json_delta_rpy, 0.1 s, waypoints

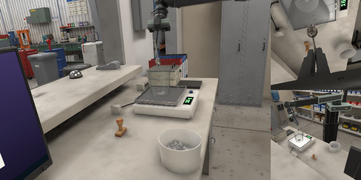R 468 -616 331, 36 38 -85, -71 70 1, 6. Camera 939 319 450, -32 -90 -30, -93 36 -9

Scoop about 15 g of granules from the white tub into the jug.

{"arm": {"position": {"x": -0.3, "y": 0.5, "z": -0.9}, "rotation": {"roll": -0.6, "pitch": 0.2, "yaw": 0.0}, "grip": 0.00}}
